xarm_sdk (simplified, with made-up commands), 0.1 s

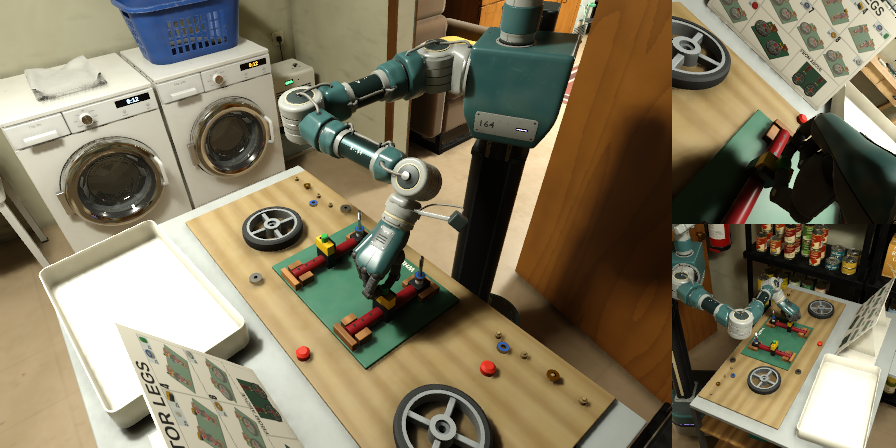R 552 -87 81, 0 0 -100, 95 -30 0, 3, tips 18 33 107, 18 58 108, 7 45 63, -10 43 56, -22 42 51. Base. Camera 1060 118 703, -67 -39 -64, -47 88 -5
arm.set_servo_cartesian([552.3, -87.1, 81.0, 180.0, -0.1, 72.5])
arm.set_gripper_position(31)
arm.move_thumb(17.7, 32.9, 106.5)
arm.move_index(18.3, 57.9, 108.3)
arm.move_middle(6.8, 44.7, 62.8)
arm.move_ring(-10.0, 43.0, 55.8)
arm.move_little(-22.0, 41.9, 50.6)
base.move(0.0, 0.0, 0.0)

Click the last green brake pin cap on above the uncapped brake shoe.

arm.set_servo_cartesian([552.1, -87.4, 79.4, 180.0, -0.1, 72.5])
arm.set_gripper_position(0)
arm.move_thumb(17.2, 36.4, 104.5)
arm.move_index(20.2, 50.7, 104.3)
arm.move_middle(6.8, 44.3, 63.1)
arm.move_ring(-10.3, 42.4, 55.9)
arm.move_little(-21.3, 41.1, 51.3)
